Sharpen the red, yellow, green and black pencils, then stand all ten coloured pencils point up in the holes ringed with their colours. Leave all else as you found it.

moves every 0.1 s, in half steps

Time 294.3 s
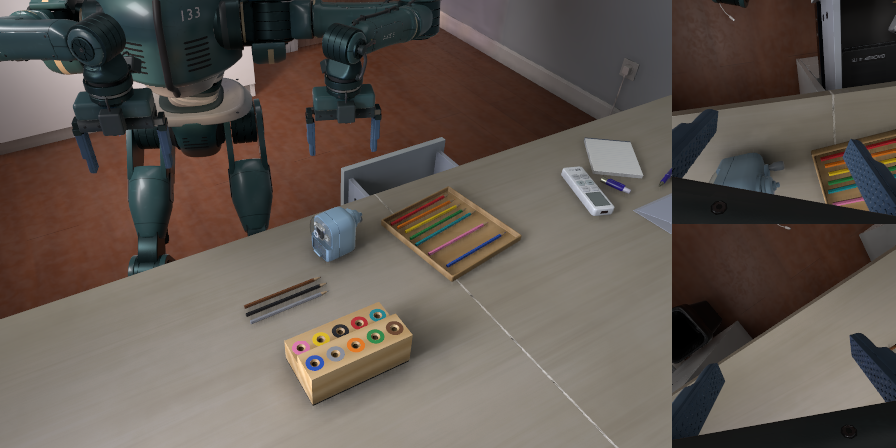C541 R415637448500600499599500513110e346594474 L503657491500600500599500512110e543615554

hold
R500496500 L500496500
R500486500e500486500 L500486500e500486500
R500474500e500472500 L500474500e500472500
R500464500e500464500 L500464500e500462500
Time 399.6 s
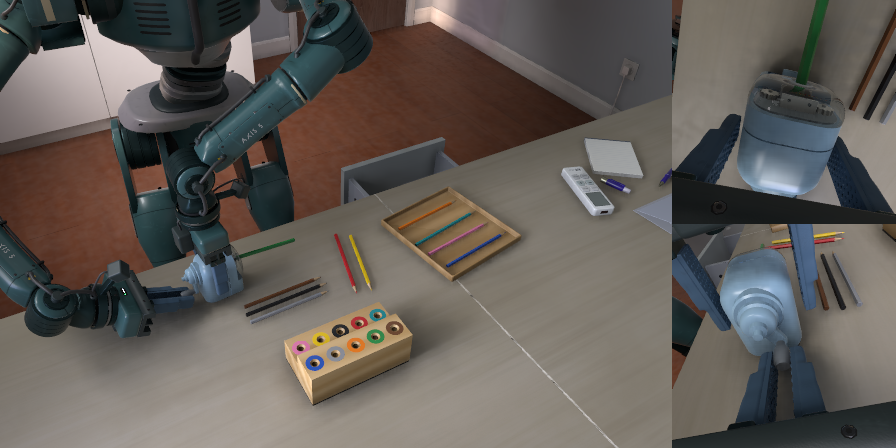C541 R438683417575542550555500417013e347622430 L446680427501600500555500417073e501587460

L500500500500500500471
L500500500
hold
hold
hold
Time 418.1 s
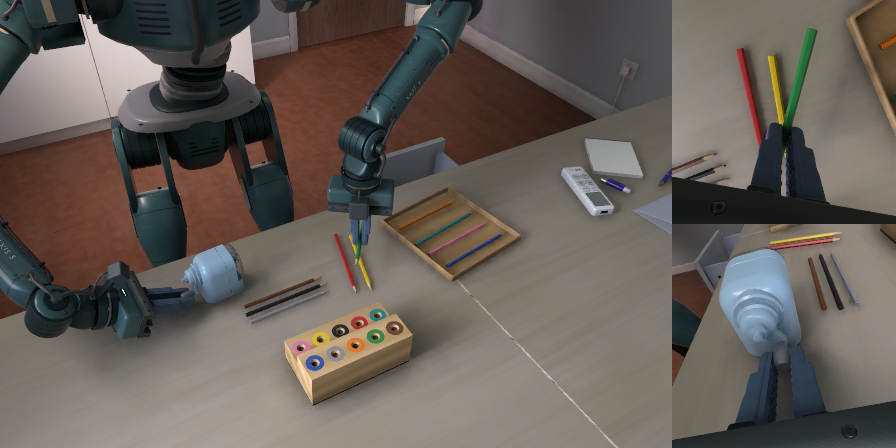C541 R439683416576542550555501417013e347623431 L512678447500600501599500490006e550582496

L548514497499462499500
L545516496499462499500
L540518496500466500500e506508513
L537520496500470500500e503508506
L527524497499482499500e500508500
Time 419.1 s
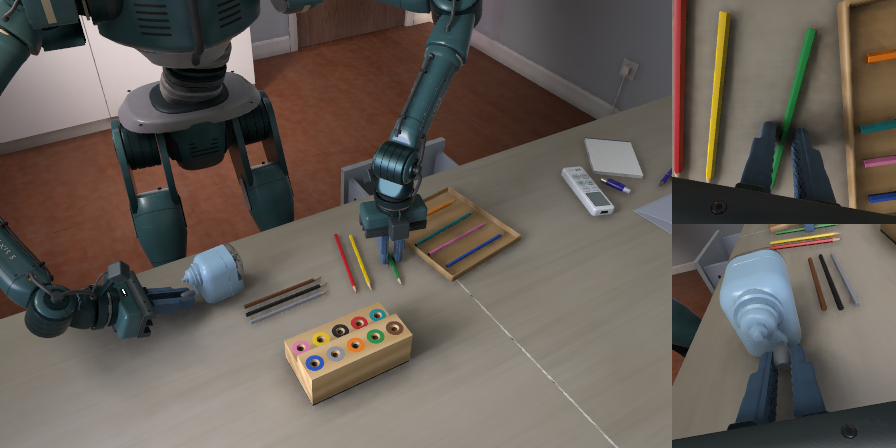C541 R439683416576542550555500417013e347623431 L524689446501600500597499523016e551588499

hold
hold
hold
L499486501
L497474503500498500493
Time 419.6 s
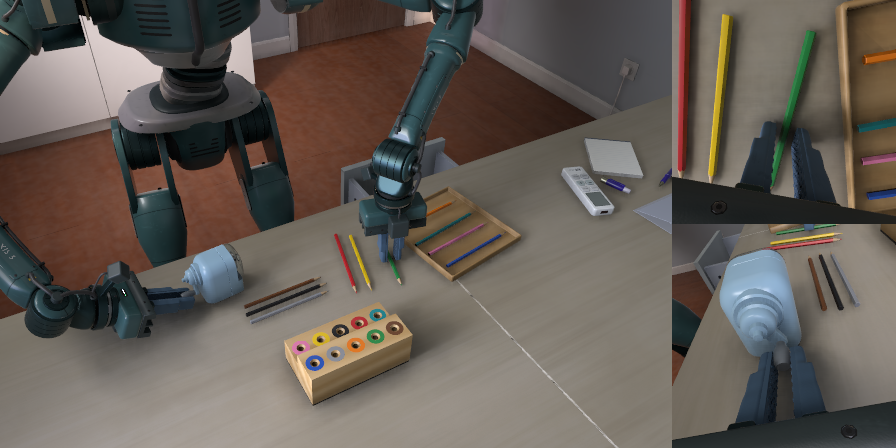C541 R439683416576542550555500417013e347623431 L524687446501600500597499523015e552587500

L493474507500490500500
L487478512499480501500
L480478513499472501500
L476476509500466500500
L473476503500464500500e497488494
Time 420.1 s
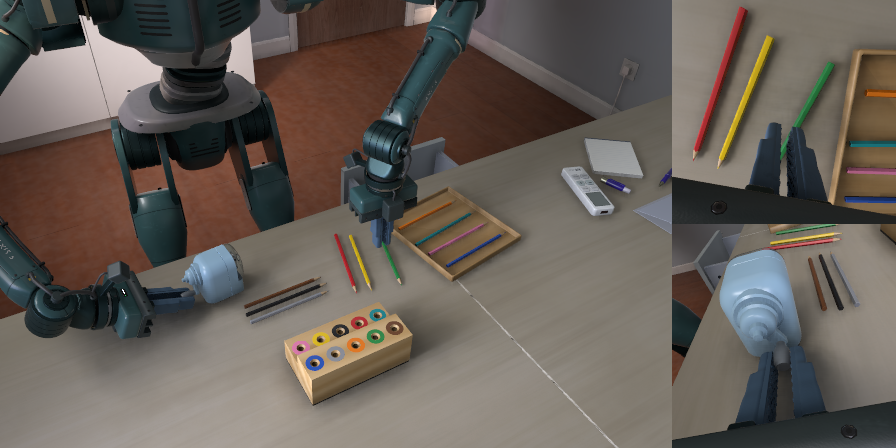C541 R439683416576542550555500417013e347623431 L519680449501600500589500546007e553584502

L472476499500464500500e495484488
L470478497500464500500
L472478496500464500500
L473478492500464500500
L469478490500462500500
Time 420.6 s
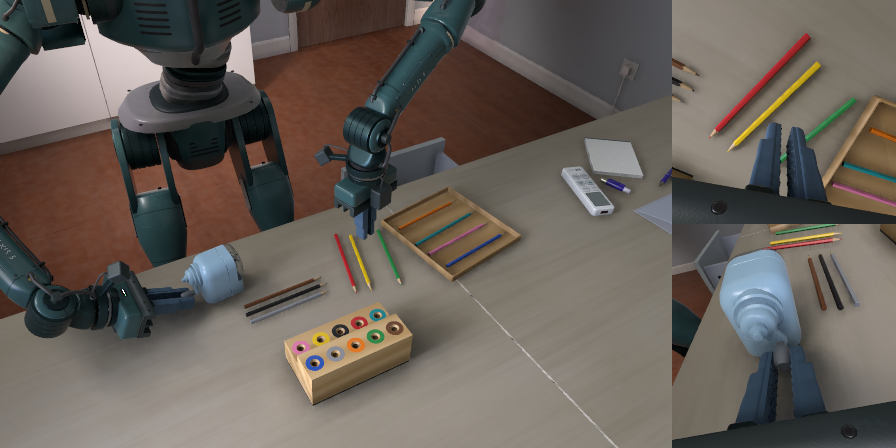C541 R439683416576542550555501416013e347623431 L511674448501600500568499574007e552582500

L469480490500462500500
L472480487499464501500
L472482487499464501500e488490481
L471482486500464500500
L470482484500464500500
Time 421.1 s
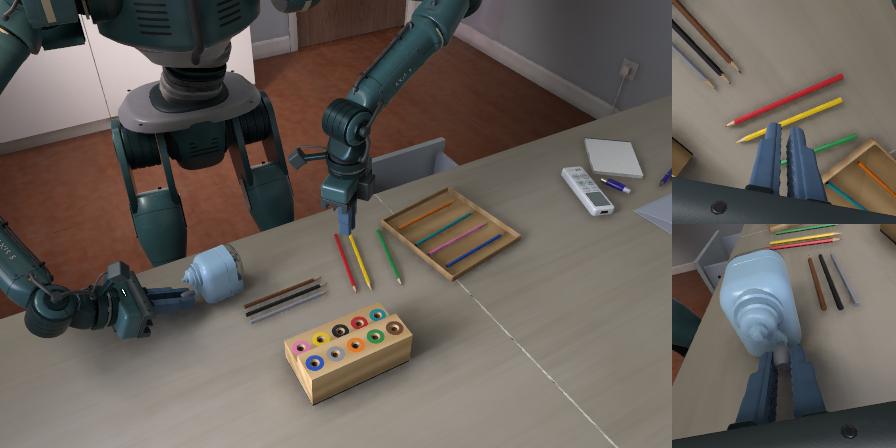C541 R439683416576542550555500417013e347623431 L503668444501600500538499593007e549580494

L470484484500464500500
L471486483500464500500
L471486483499464501500
L471486483499464501500
L470488482500464500500
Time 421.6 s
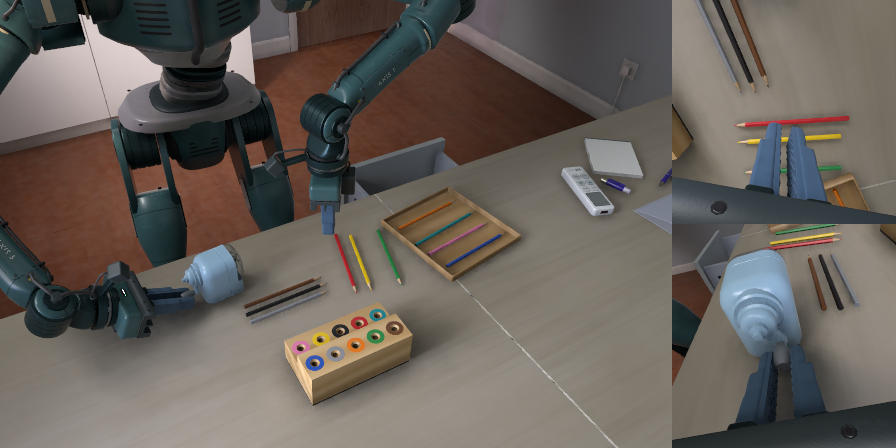C541 R439683416576542550555500416013e347623431 L495664440500600500503500600007e545579489

L468492480500464500500e479494474
L470494482500464500500
L471496480499464499500
L468500480500464500500
L468506480499464501500
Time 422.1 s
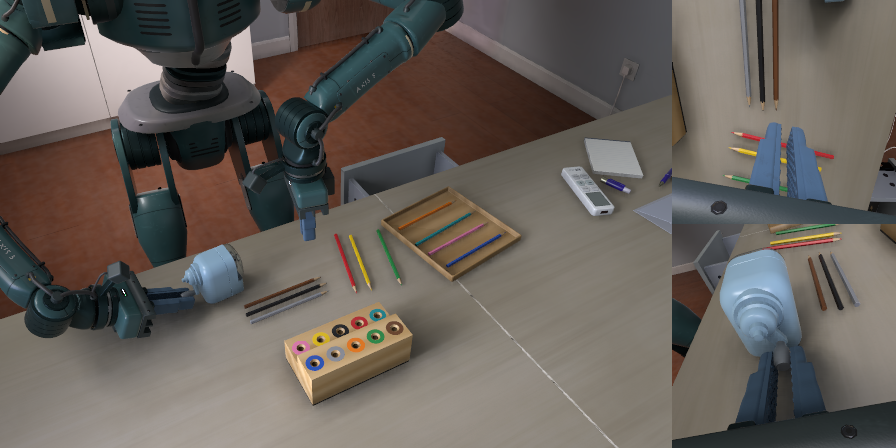C541 R439683416576542550555501417013e347623431 L486663434500600501469499595007e539580481

L473512482499466501500
L479516486500472500500
L485518492499480499500
L492512497499490499500
L499504499
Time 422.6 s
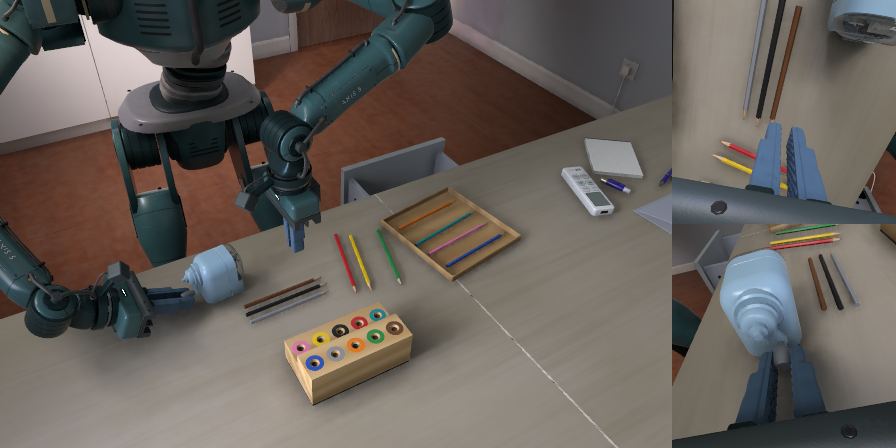C541 R439683416576542550555500417013e347623431 L482667432501600500451500587007e534583477

hold
hold
L492520485
L486544470e473522479
L479560459
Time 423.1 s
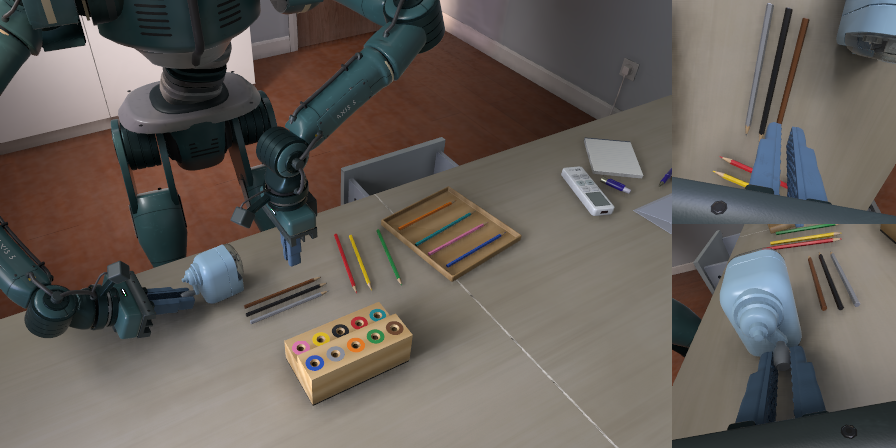C541 R439683416576542550555500417013e347623431 L480673427501600501451500587007e531586475

L478564455499502501500
L485558465
L490550480
L495536491
L499524496
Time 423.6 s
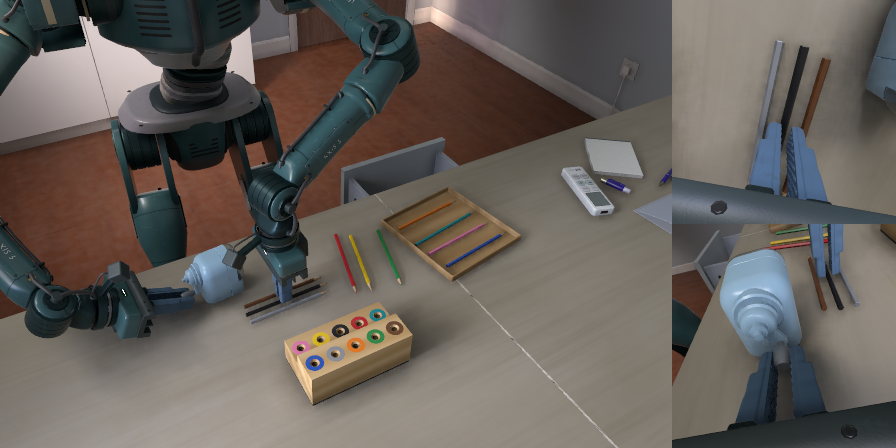C541 R439683416576542550555500417013e347623431 L476687421500600500451500587007e522597470

L501520499
L500518500
L499512501
L500508500500500500492
hold
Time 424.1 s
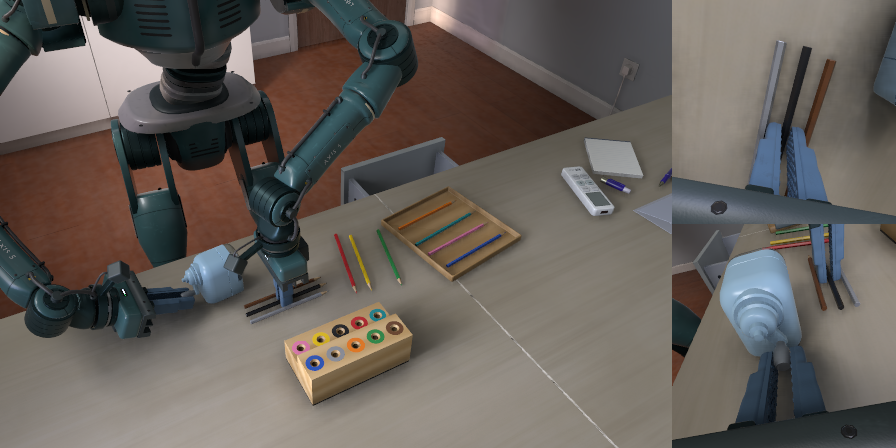C541 R439683416576542550555500416013e347623431 L477689421500600500451500587006e521598470

hold
hold
hold
hold
L501494501e500486497
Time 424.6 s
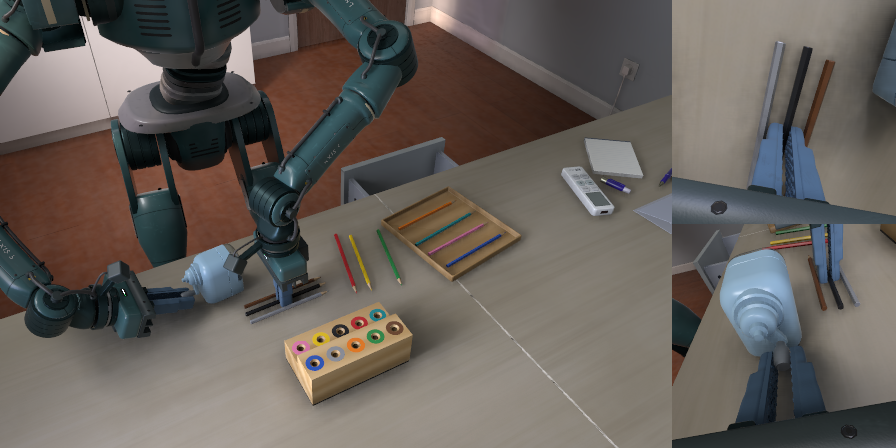C541 R439683416576542550555500416013e347623431 L477689421500600500451500587005e521599470

L501474501e503478497
L499446501e511468501
L501426504500502500500e520458504
L502418511500506500500e527450508
L501420516500510500500e528448513
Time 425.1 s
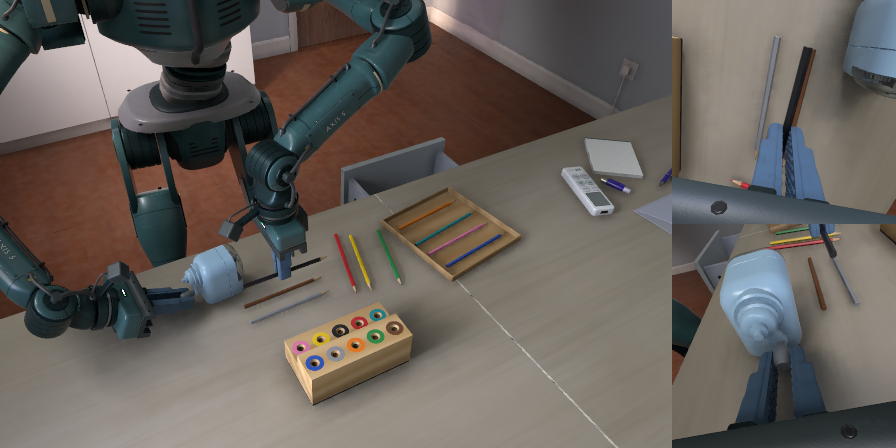C541 R438683416576542550555501416013e348623431 L477671423500600499454501589005e526588471

L499442514499522501500e522464512
L500466508497534503500e519476512
L501482507497536503500
L501482507496536501500
L500480508496538501500
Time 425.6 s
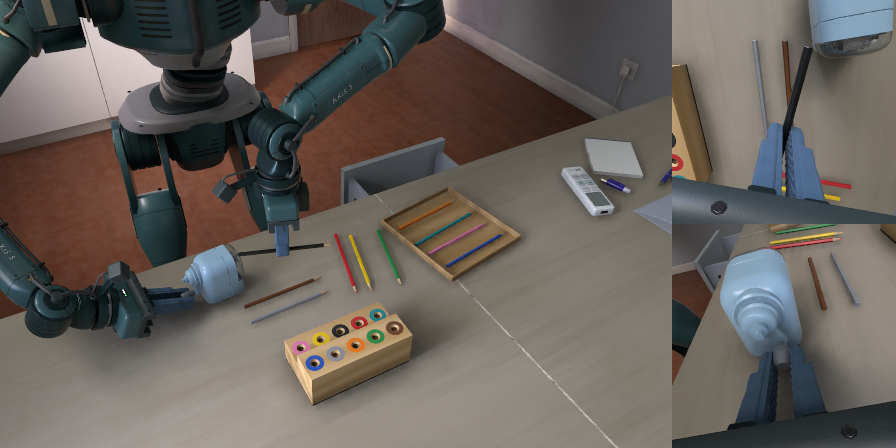C541 R439683416576542550555500417013e347623431 L477662425498600495485504599005e531582474

L501480510496538501500
L501482510494538500500
L501482510494538500500
L499482511494536500500
L499482511496536498500e512484510
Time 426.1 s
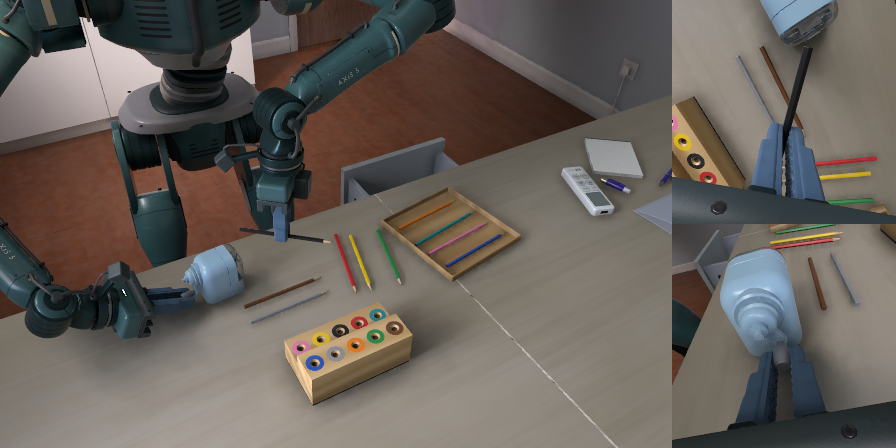C541 R439683416576542550555500417013e347623431 L477657428495599491521510597005e535579478

L501484513496538498500e508480509
L499486514493538498500e511484512
L501486516493536498500
L502484514493536498500
L502488517494538497500
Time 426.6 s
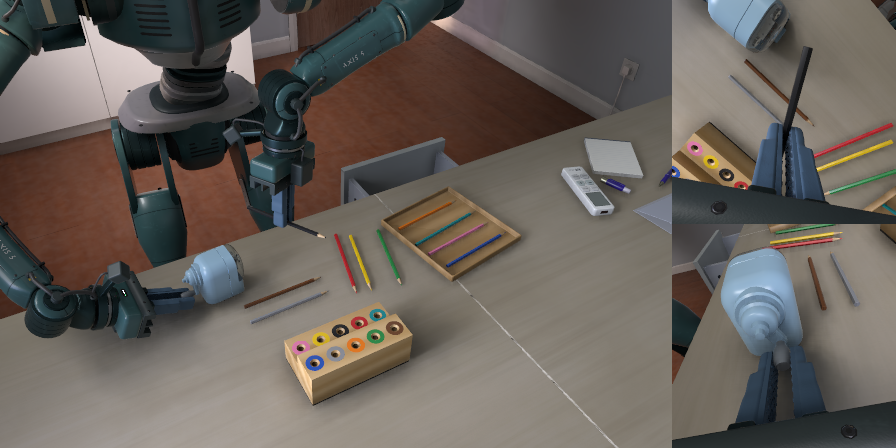C541 R439683416576542550555500416013e347623431 L478653433493599486555515582005e538575482

L501488518494538497500
L501490518494536497500
L501492518494536497500
L499496520492536497500
L499500520492536497500e509488513
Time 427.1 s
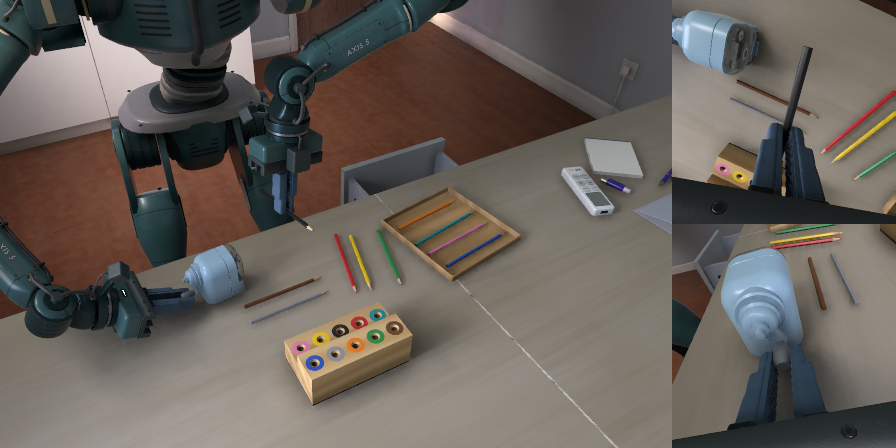C541 R439683416576542550555500416013e347623431 L478651438491598482580518557005e542574486

L500502521493538495500e508492512
L500504521493536495500e508500512
L499510520492536494500
L498512515492536494500
L498516513492536494500
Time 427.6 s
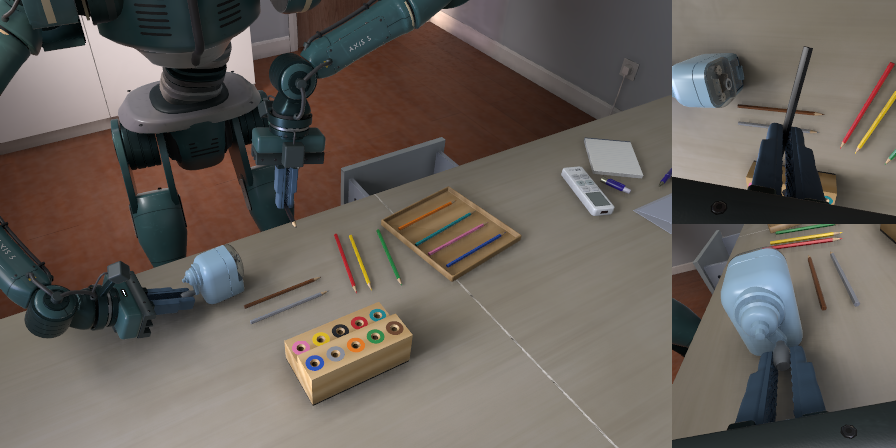C541 R439683416576542550555500416013e347623431 L477653443489597478596516524005e545573489

L498518513492536494500
L498518510492536494500
L497520506492536494500
L497522506490536492500e497504497
L497522506490536492500e496502496
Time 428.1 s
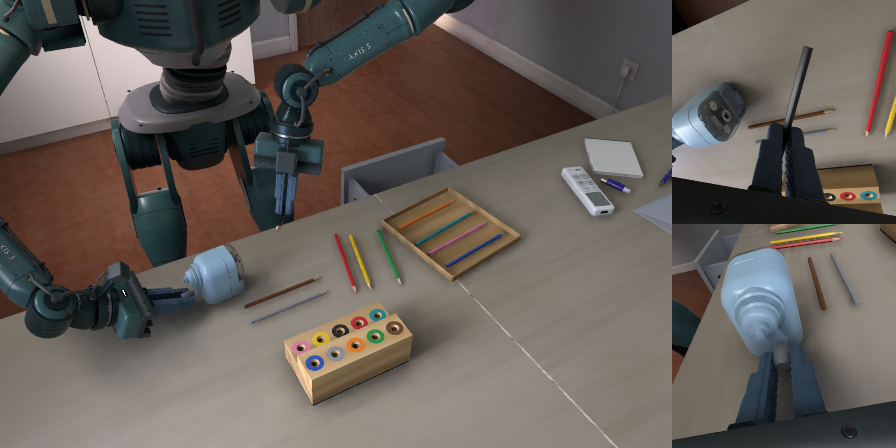C541 R439683416576542550555501416013e347623431 L477659445487596474599510488005e545575490

L496520501490536492500e500502497
L497520500490536492500e495504494
L497518500490532492500
L499514499492526494500
L499512499496518496500
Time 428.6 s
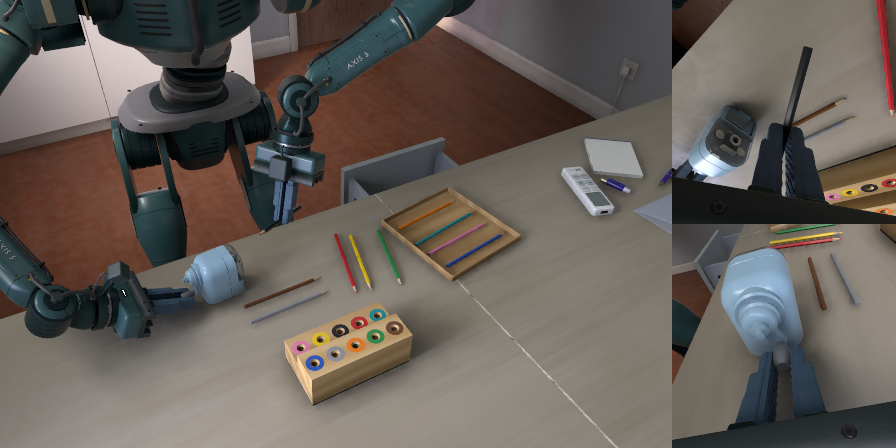C541 R439683416576542550555500416013e347623431 L476664445485594470591502459005e545576489

L499508499497512497500
hold
hold
hold
L503506503503508494500
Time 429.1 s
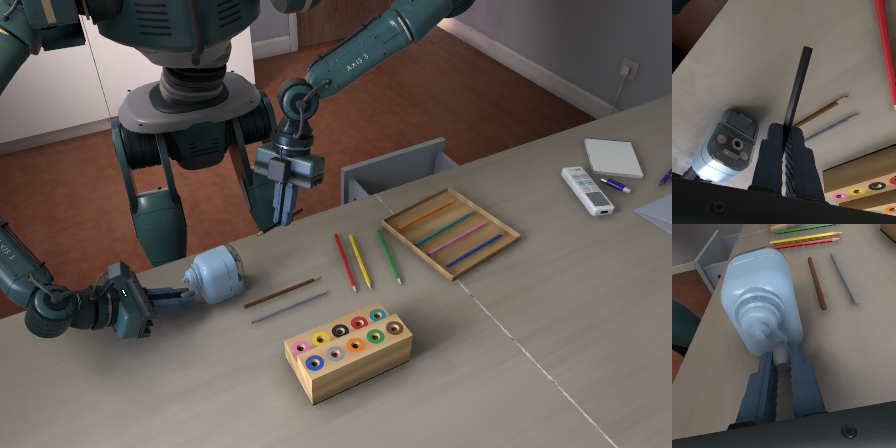C541 R439683416576542550555500416013e347623431 L476665445485594470589500454005e544576488

L506512503506518489500
L507516505512524486500
L507518505515526484500
L506520503515528484500
L503520503516530485500e480516478
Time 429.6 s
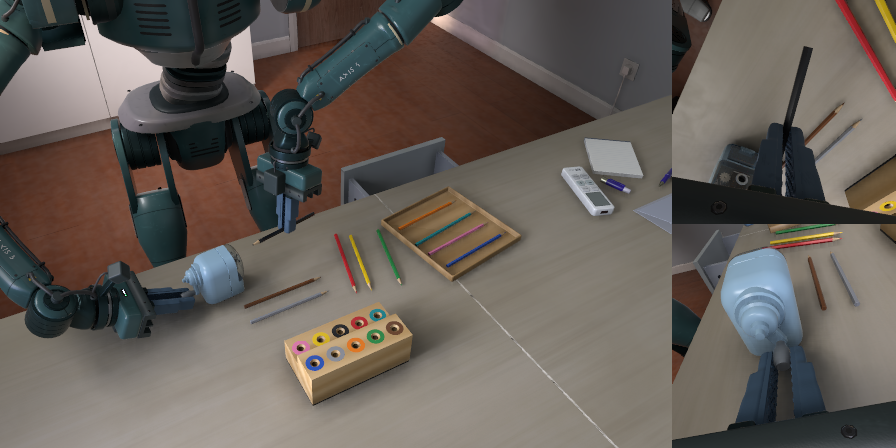C541 R439683416576542550555500416013e347623431 L477670446493599485575495434005e538573482

L501520501518532487500
L501520501516530488500
L499518499515526489500
L494514497513522491500
L488508492507514496500
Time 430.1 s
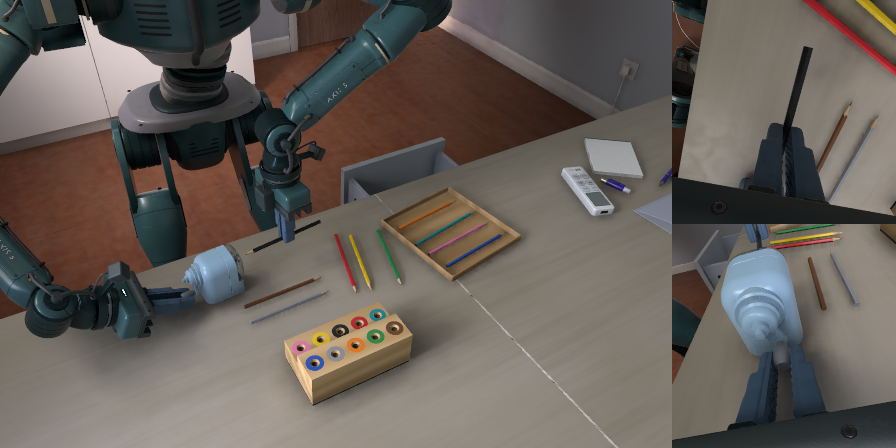C541 R439683416576542550555500417013e347623431 L476674446500600500555500417005e532577475

L481504488
L479502486
L478500485
L474500483
L468500480
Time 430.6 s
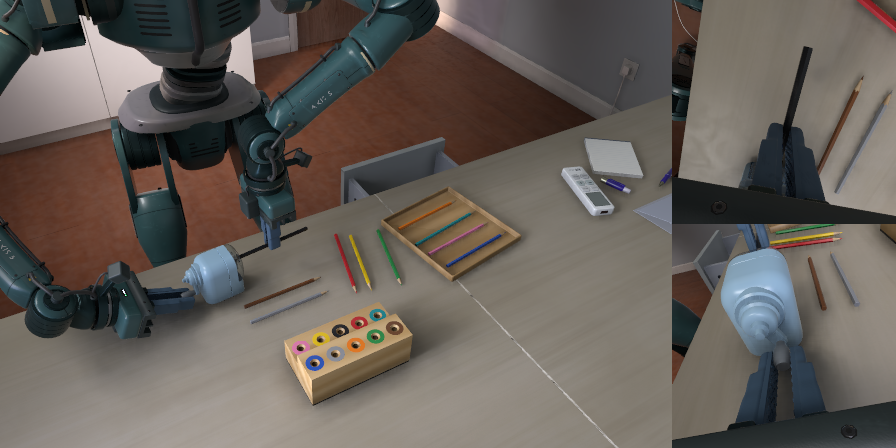C541 R439683416576542550555500416013e347623431 L470675442500600500555500416005e527579472

L467500479
L467500479e470500482
L479500486e477500486
hold
hold
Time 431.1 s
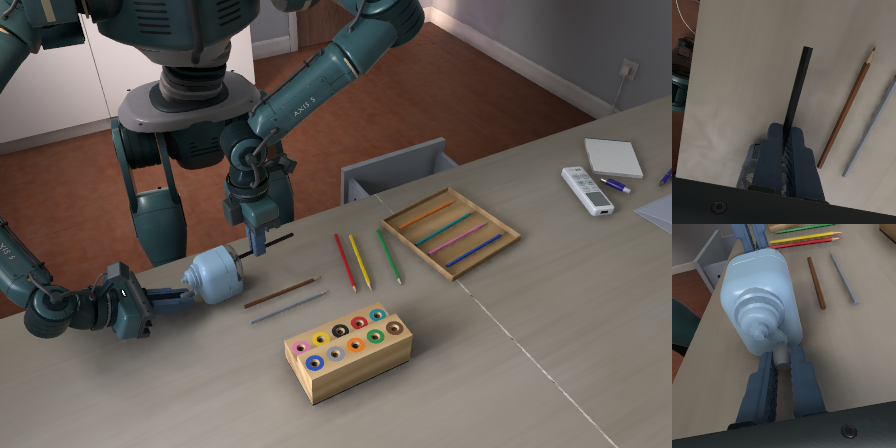C541 R438683416576542550555500416013e347623431 L465675438500600500555500416005e521580468

hold
L499498499500500500540
L499498499500500500540
L500500500500500500540
L501500501500500500540
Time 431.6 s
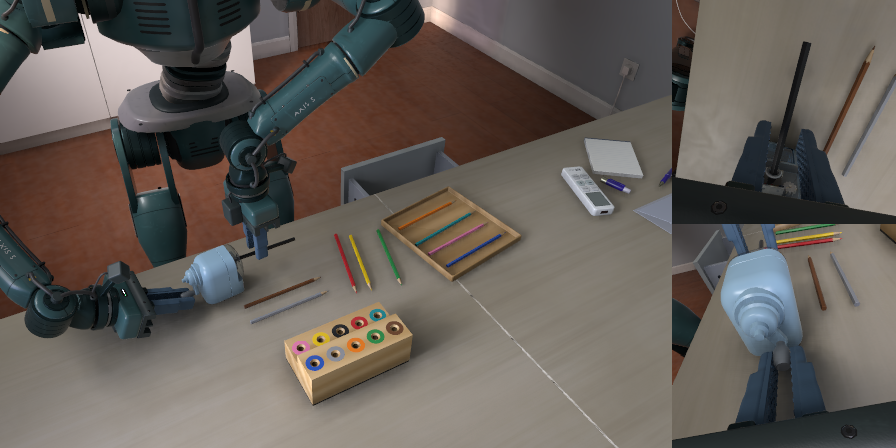C541 R439683416576542550555500416013e348623431 L464675438500600500555500416029e521580468

L500500500500500500540
L500500500500500500540
hold
hold
hold
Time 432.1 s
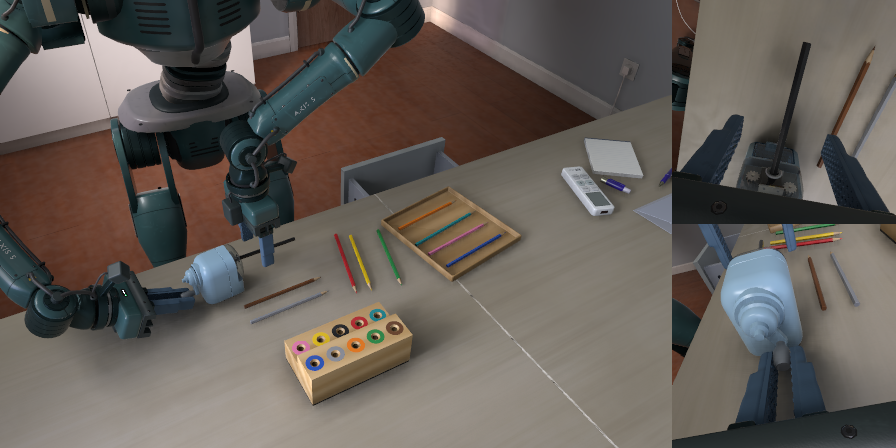C541 R439683416576542550555500416013e348623431 L464675438500600500555500416073e521580468

hold
L497502497
L478504485
L456508472
L440516460
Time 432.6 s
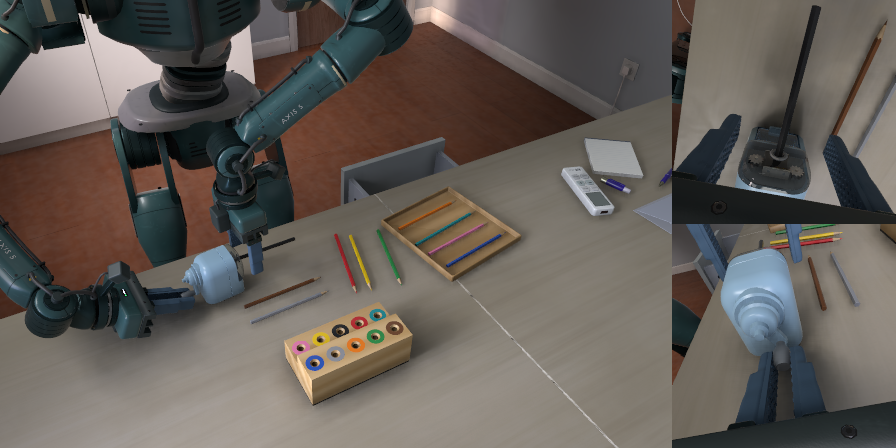C541 R439683416576542550555500416013e348623431 L458676434500600501555500416073e516582465

L431522454497500500500
L441518462
L455510471e448514485
L474504483
hold
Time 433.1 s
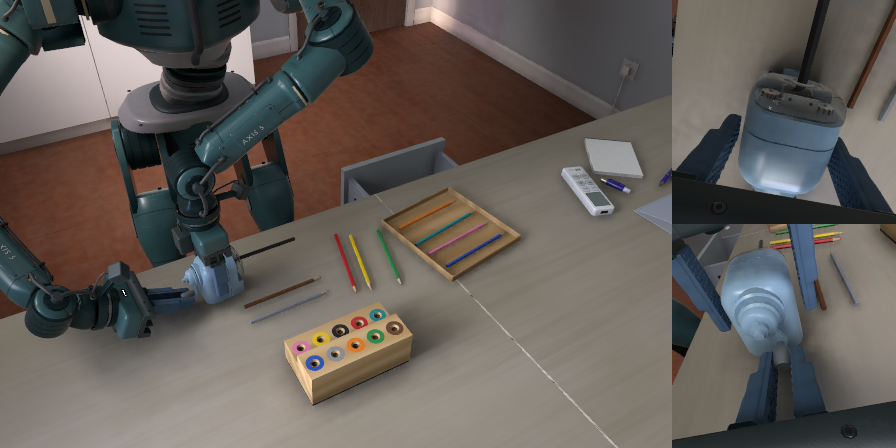C541 R439683416576542550555500416013e347623431 L446680426500600500555500416073e502588461

hold
L500500500500500500471
L500500500
hold
hold
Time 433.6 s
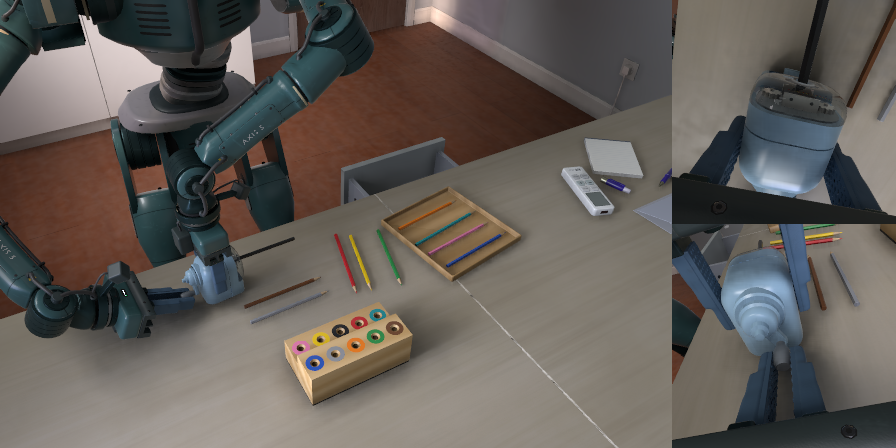C541 R439683416576542550555500416013e347623431 L446680426500600500555500416061e502588461

hold
L501504499
R498500504 L501506499
R486500521 L501508499
R474496537
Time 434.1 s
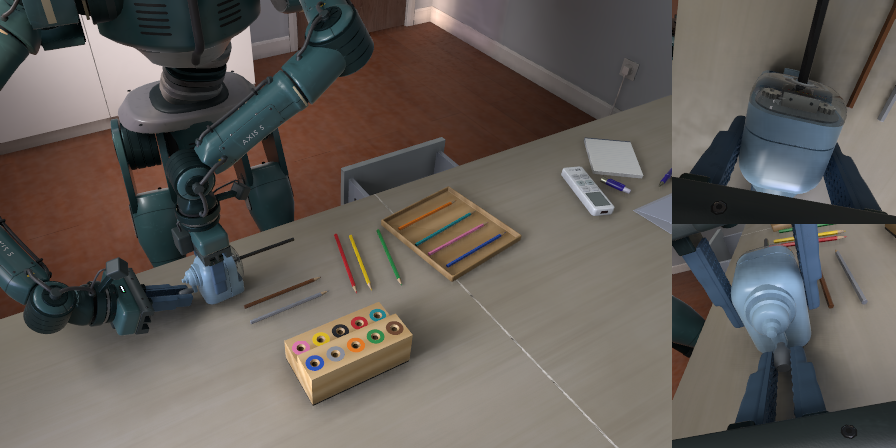C541 R437683419576542550555500416013e345623432 L446680426500600500555500416061e502589461

R473470538
R479442527
R497428503
R512430478
R526458457
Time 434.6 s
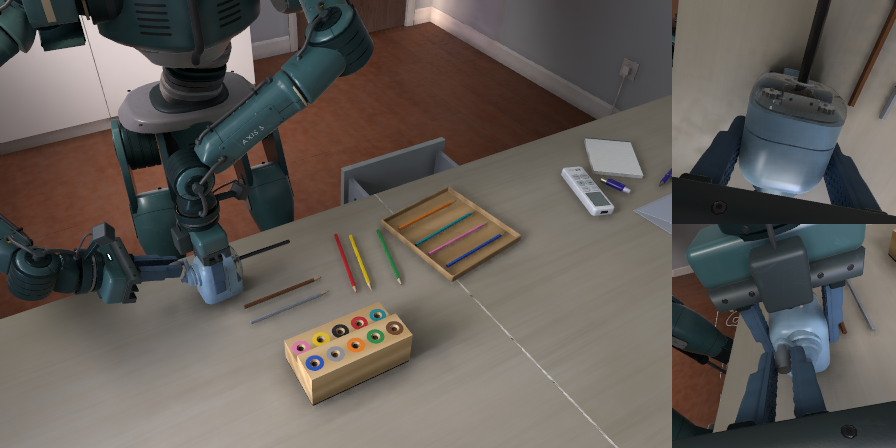C541 R435668420575543550555501416013e337615433 L445680426500600500555500416061e502589461

R534488448
R529528452
R521562467
R502578496
R485576525
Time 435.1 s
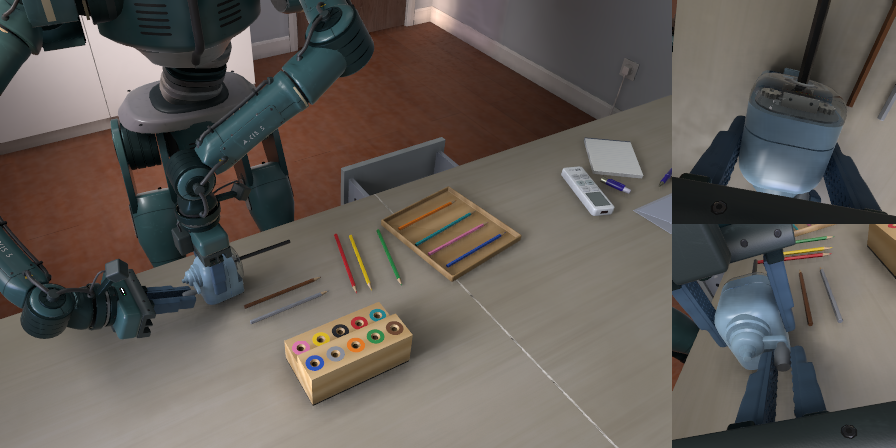C541 R440679413576542550555500416013e349622430 L446680426500600500554500416061e502589461

R471548548e475506520
R465510556
R469468550
R479438533
R497426503
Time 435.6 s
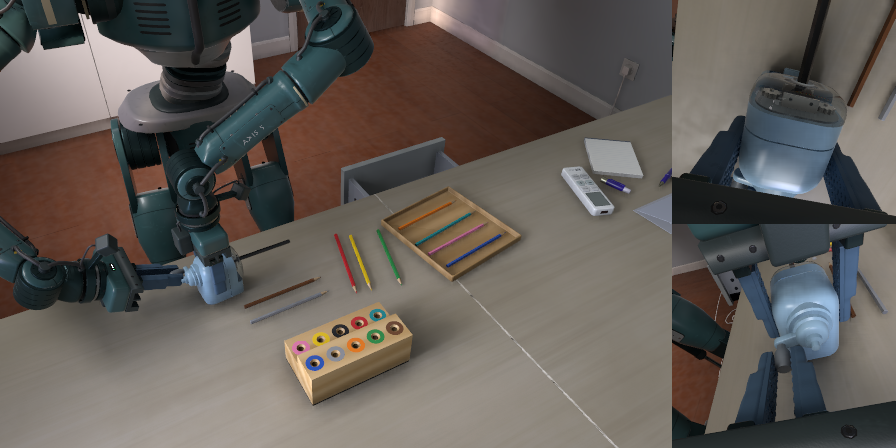C541 R433674424576543549555500416013e337618434 L446680426500600500555500416061e502589461

R512430478
R526458457
R535488449
R530530453
R520564468
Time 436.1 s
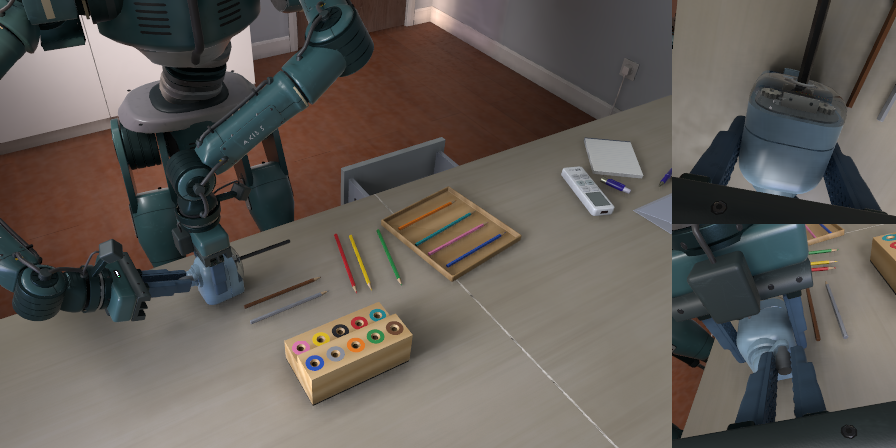C541 R440671413576541550555500417013e345618429 L446680426500600500555500417061e502589461

R500578497
R485576525
R470548547e474508519
R465512554e450486519
R470470547
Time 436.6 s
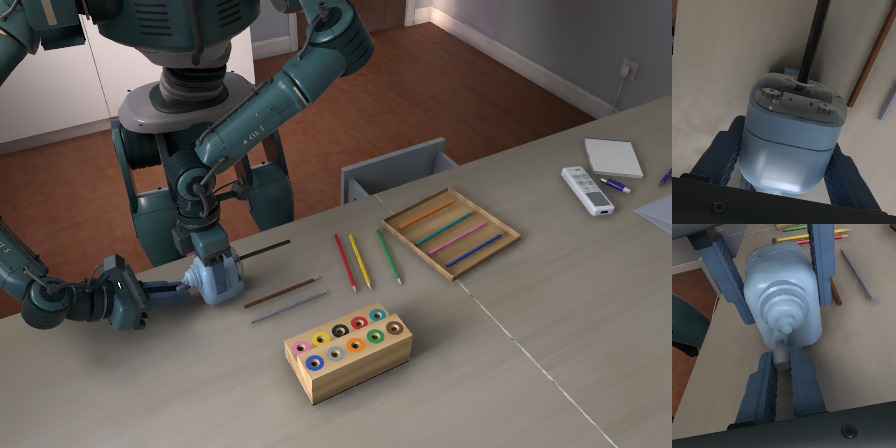C541 R435682421576542550555500416013e343622433 L446680426500600500555500416061e502589461

R480440532
R497426503
R514432479
R526458457
R534490448
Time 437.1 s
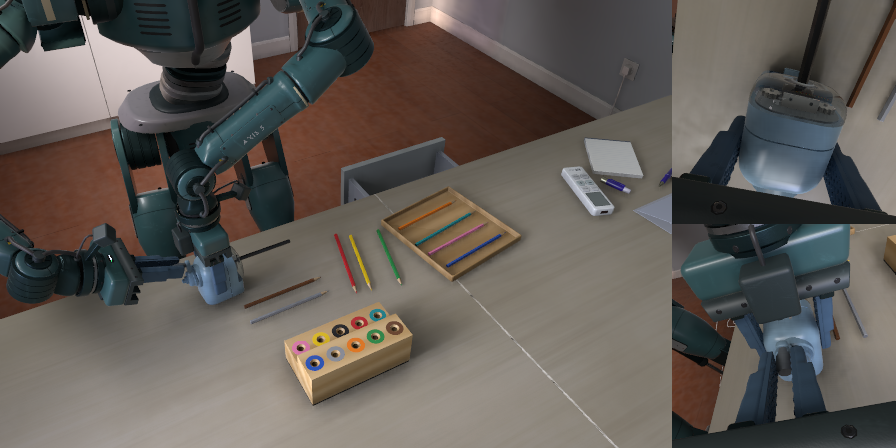C541 R437667418575542551555501417013e338615432 L446680426500600500555500417061e502589461

R532532452
R520564468
R501580499
R485576525
R471546545499500501500
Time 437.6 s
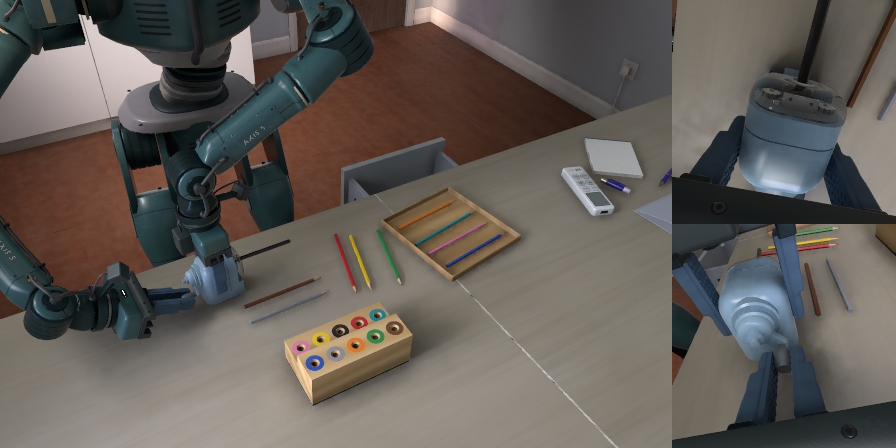C541 R439682416576542550555500416013e348624431 L446680426500600500555500416061e502589461

R465512551
R470472547e444468513
R479440533
R496426504
R512430478
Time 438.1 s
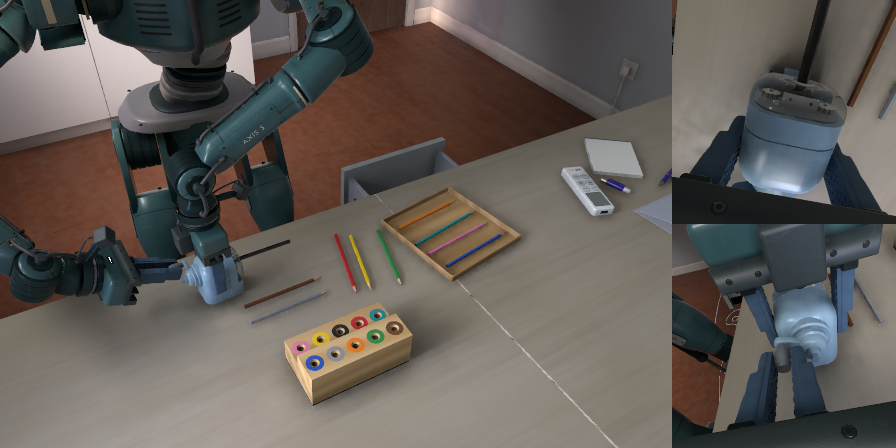C541 R434671422576543549554500416013e336616434 L445680426500600500554500416061e502589461

R526458457
R535488449
R530528453
R521562467
R502578496
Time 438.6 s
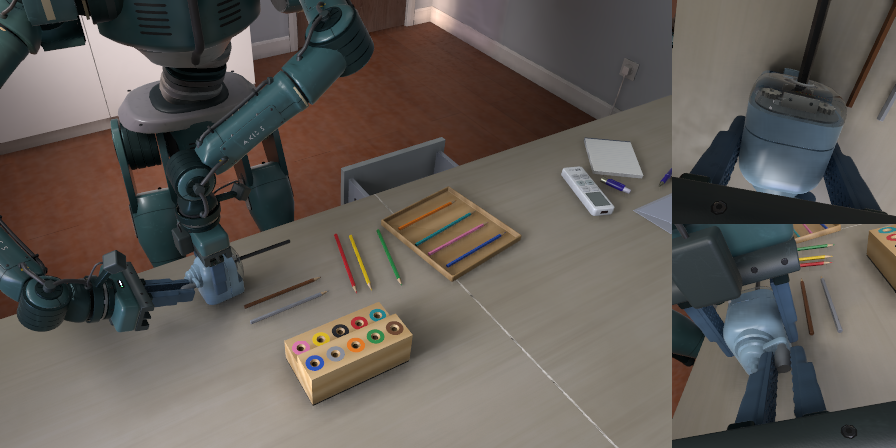C541 R441675412576541550555500416013e347620429 L446680426500600500555500416061e502589461

R485576525
R470548547
R465512554
R468472548
R479440533e449456506
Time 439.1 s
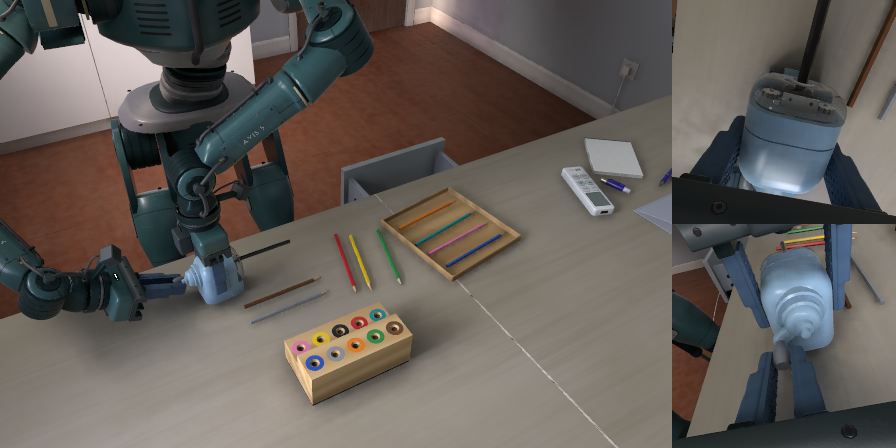C541 R434679423576543549555500416013e340621435 L446680426500600500555500416061e502589461

R497424503
R512432478
R527460459
R535490449
R530530453
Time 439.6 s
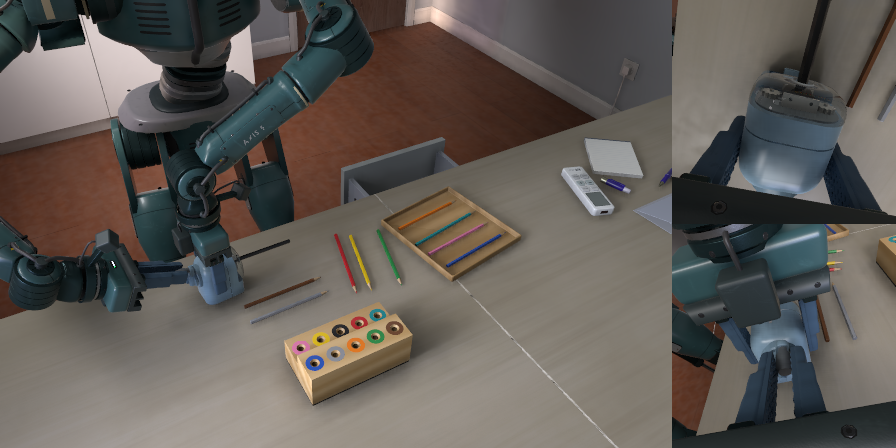C541 R439668415575542550555500417013e341616431 L446680426500600500555501417061e502589461

R520562468
R501574499
R485570522
R485544525
hold
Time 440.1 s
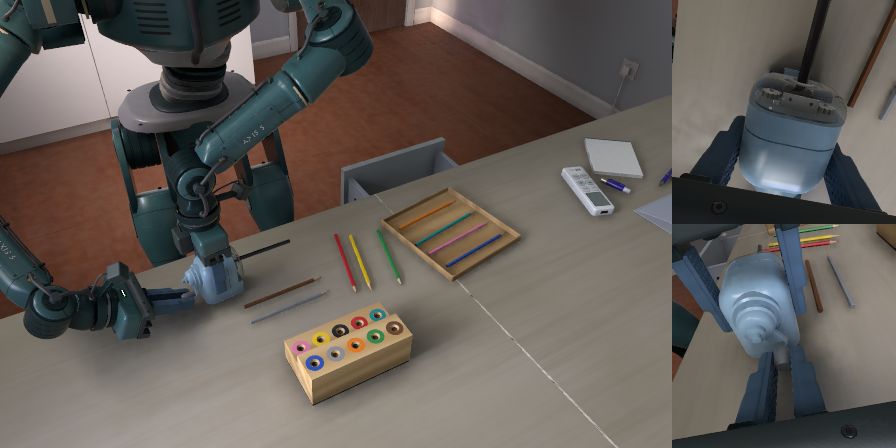C541 R439682415576542550555500416013e348624432 L446680426500600500555500416061e502589461

hold
hold
hold
hold
R485504522
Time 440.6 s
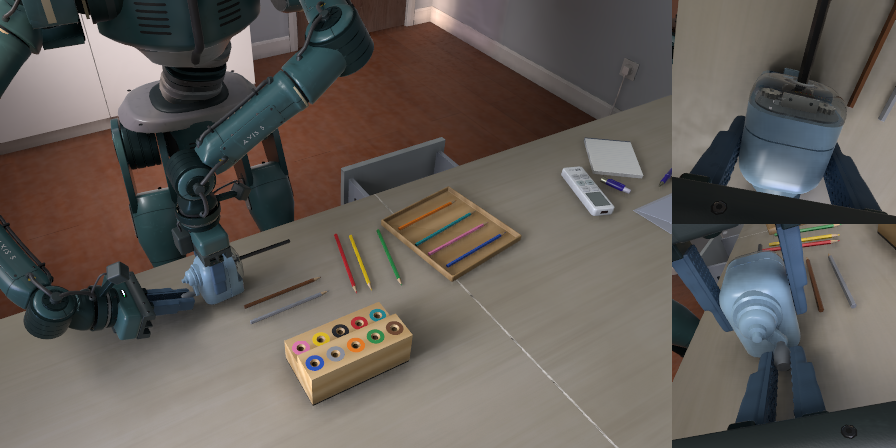C541 R439682416576542550555500416013e348624432 L446680426500600500555501416061e502589461

R471500545
R470472547
R480442532e450458505
R496428504
R512430478
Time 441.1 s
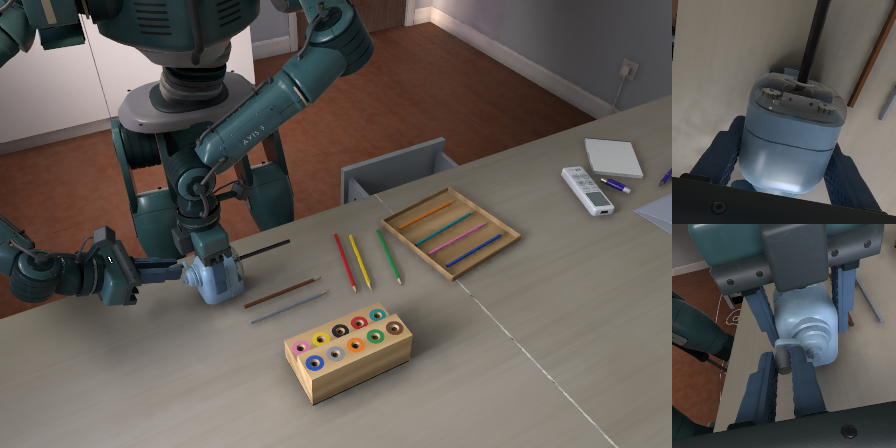C541 R434670423576543549555500416013e336616434 L446680426500600500555500416061e502589461

R528458456
R534492448
R529532452
R520564468
R503576497
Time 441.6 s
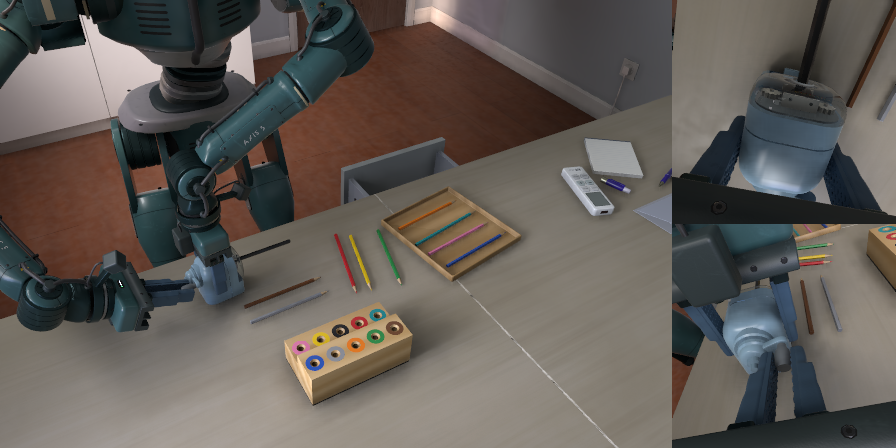C541 R441675412576542550555500416014e347620429 L446680426500600500555500416061e502589461

R485574525
R471546548
R466510555
R470468547
R480438532
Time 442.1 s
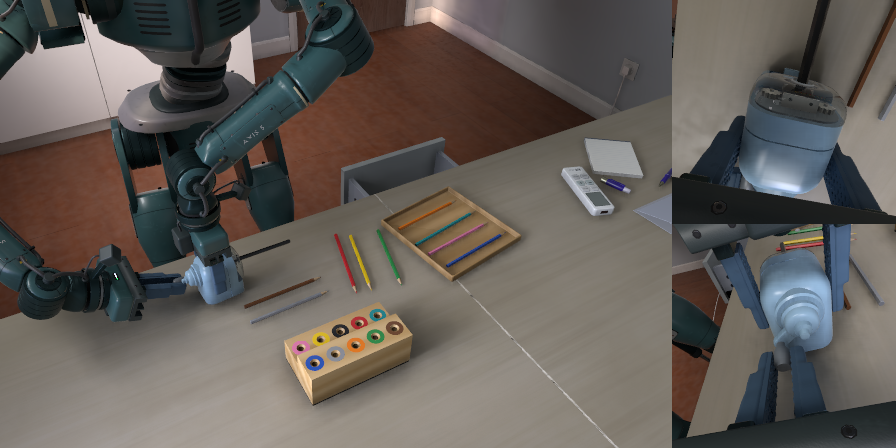C541 R434679423576543549554500416013e340622435 L446680426500600500554500416061e502589461

R497426503e471458492
R514430477
R527458459
R533488451
R530530453
